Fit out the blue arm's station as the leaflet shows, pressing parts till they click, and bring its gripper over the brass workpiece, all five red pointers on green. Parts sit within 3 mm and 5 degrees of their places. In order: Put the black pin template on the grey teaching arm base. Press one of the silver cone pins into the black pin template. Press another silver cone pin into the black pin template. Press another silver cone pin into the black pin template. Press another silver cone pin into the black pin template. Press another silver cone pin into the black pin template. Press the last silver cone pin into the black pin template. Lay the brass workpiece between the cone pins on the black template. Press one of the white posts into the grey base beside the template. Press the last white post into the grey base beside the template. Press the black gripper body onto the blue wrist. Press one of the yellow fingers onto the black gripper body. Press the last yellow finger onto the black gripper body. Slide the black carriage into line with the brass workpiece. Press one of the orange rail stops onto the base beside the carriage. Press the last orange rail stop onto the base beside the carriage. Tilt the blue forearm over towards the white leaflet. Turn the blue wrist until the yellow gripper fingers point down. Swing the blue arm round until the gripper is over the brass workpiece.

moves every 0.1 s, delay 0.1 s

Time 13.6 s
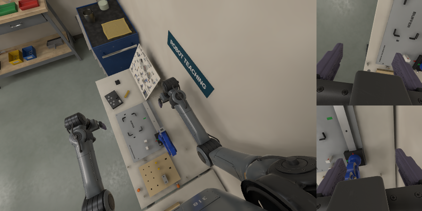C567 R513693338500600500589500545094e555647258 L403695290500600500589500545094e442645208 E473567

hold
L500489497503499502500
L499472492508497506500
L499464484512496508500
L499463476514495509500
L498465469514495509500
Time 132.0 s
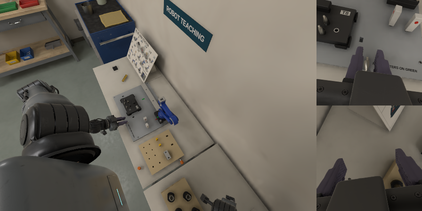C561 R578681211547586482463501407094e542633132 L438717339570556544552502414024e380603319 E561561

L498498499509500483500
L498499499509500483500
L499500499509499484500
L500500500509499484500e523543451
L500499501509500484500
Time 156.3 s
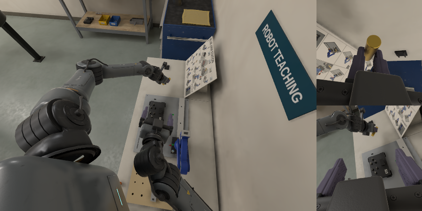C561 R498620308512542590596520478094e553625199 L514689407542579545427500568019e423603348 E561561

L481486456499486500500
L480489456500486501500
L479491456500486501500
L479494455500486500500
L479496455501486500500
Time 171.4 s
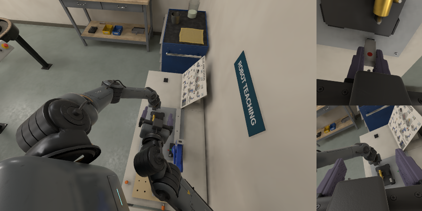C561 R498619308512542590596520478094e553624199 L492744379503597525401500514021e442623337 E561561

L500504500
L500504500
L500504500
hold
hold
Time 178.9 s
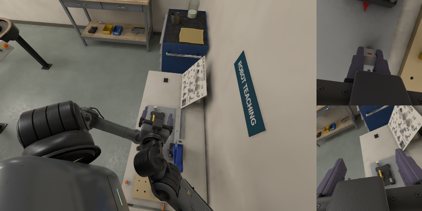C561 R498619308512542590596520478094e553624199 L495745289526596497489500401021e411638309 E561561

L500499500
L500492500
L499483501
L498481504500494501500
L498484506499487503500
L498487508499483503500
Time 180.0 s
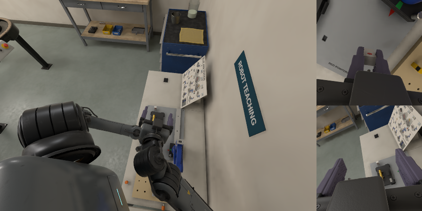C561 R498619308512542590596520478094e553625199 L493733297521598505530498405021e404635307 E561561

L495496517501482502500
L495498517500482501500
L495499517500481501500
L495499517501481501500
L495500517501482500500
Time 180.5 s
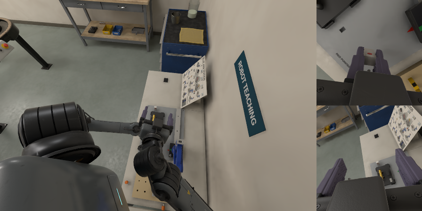C561 R498619308512542590596520478094e553625199 L490731306515598511562500421021e402636301 E561561

L494501517501482500500
L494501518502481500500
L495502517502482500500
L495504517502482500500
L495505517502482499500
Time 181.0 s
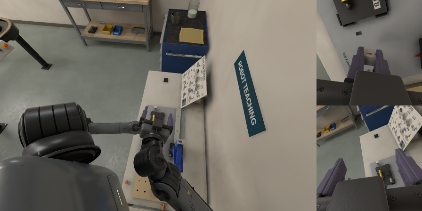C561 R498619308512542590596520478094e553625199 L487732316510598518585501447021e401638296 E561561

L496506515502482498500e503502497
L495508515502481499500
L496510512503482499500
L497513508503483498500
L499515505502489498500
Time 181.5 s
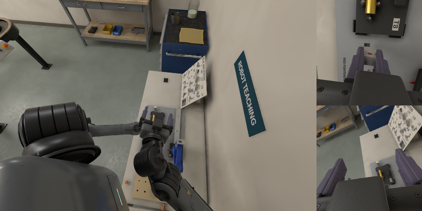C561 R498619308512542590596520478094e553624199 L484737323505597525598501479021e404640293 E561561

L500516502
L500511500500499500500
hold
L500501500
L500500500
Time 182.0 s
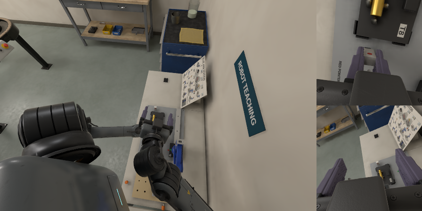C561 R498619308512542590596520478094e553624199 L484742324504596526599500487021e407642292 E561561

hold
L500502500
L500504500
L500505500500501500500
L500504500
L499504500
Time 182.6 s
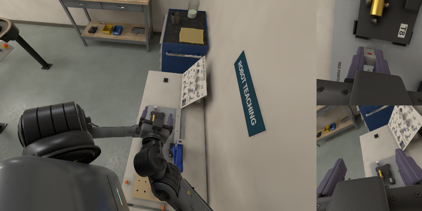C561 R498619308512542590596520478094e553624199 L484744324504596526599500486021e407642292 E561561

L500504500
L500504500
L500504500
hold
hold
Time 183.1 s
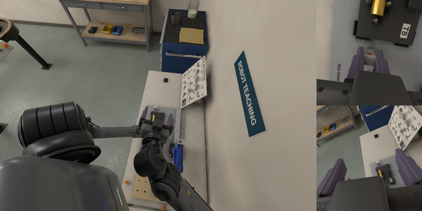C561 R498619308512542590596520478094e553624199 L484746324504596526599500486021e408643292 E561561

hold
L500502500
L500505500
L500506499
L500507499
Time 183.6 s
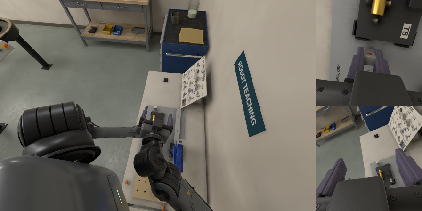C561 R498619308512542590596520478094e553624199 L484747324504596526599500486021e409643292 E561561

L500507499
hold
L500503499
L500500499
L500499499
hold
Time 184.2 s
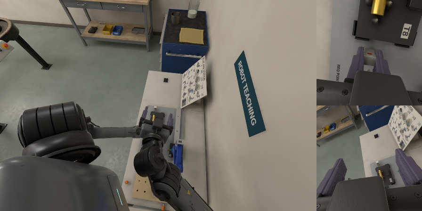C561 R498619308512542590596520478094e553624199 L484747324504596526599500486021e409643292 E561561

hold
L500500500
hold
hold
hold
L500500500500500500510
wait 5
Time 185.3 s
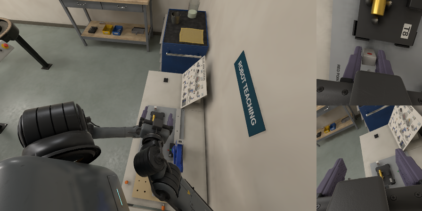C561 R498619308512542590596520478094e553624199 L484747324504596526599500486031e409643292 E561561

L500497499
L500490497
L499485496
L499484495
L499481495
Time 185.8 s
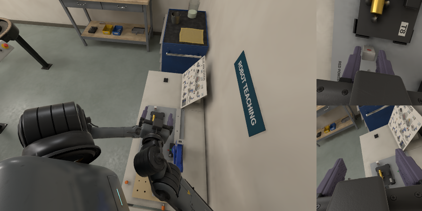C561 R498619308512542590596520478094e553624199 L484743323504596526599499486031e406642292 E561561

L500472496
L499467497
L499470499
L500479499
L501490499
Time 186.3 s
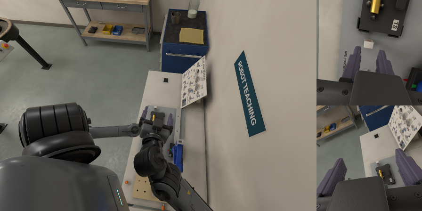C561 R498619308512542590596520478094e553624199 L484728321504596526599499486031e400639290 E561561

hold
hold
hold
B497502492
B491506478
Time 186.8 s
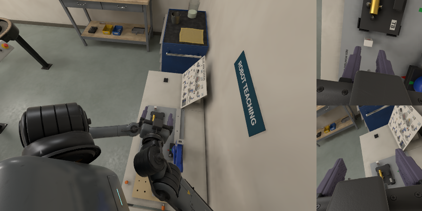C561 R498619308512542590596520478094e553624199 L484726321504596526599500486031e399639289 E561561

B486510468
B487509471
B493505484
L502500500500500500500 B495503487
B490506477
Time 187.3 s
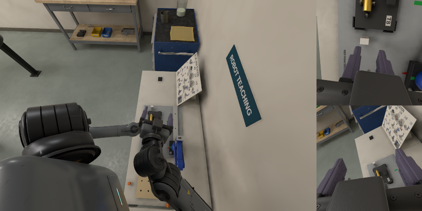C561 R498619308512542590596520478094e553624199 L484726321504596526599500486031e399639289 E561561

B486508468
L497500500 B488507474
B494503486
B493503486
B488506476
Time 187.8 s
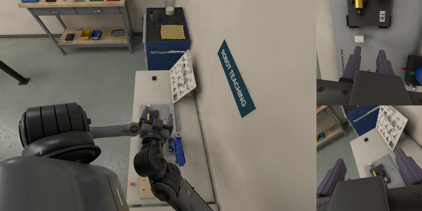C561 R498619308512542590596520478094e554624199 L484726321504596526599500486031e399639289 E561561

B485507469
B489505476
B494503487
B493503484
B487505473
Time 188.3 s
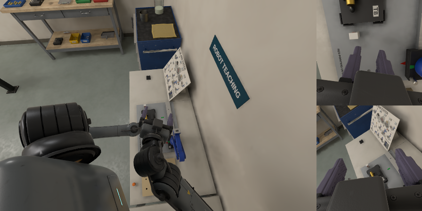C561 R498619308512542590596520478094e554624199 L484726321504596526599500486031e399639289 E561561

B485505469
B490504479
hold
hold
hold
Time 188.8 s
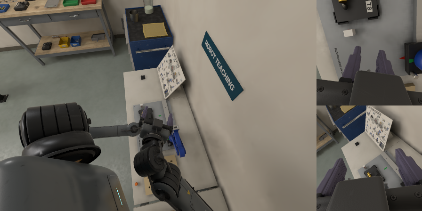C561 R498619308512542590596520478094e553624199 L484726321504596526599500486031e399639289 E561561

hold
hold
R501499498499500501500 L501499498500501500539
R505495489497503505500 L504495485500507499500
R512493477494506510500 L507491470499513498500
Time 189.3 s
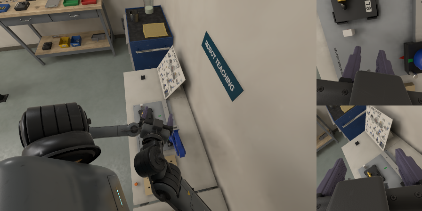C561 R498619307512544589595521477094e552626198 L484725320505596526599500484031e399639289 E561561

R519505469492507512500 L509493461499517498500
R525520465491508513500 L510497457500519498500
R528526465491510513500 L512500456501519497500
R527528466490510513500 L511502456501518497500
R527529466490510512500 L510502456501518497500
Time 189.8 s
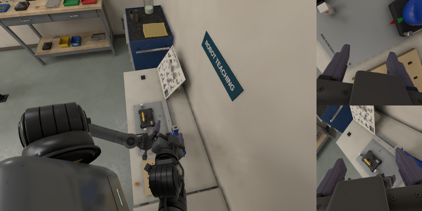C561 R510626289512560579583537459094e526647178 L490723298517596523588496452070e398635301 E561561

R526530466491511512500 L509503456501519497500
R528530467491512511500 L510504456501519496500
R528529467491512511500 L511505455502518496500e524510503
R528529467491512510500 L511505456503518496500
R528530467490513510500 L511506456504518496500
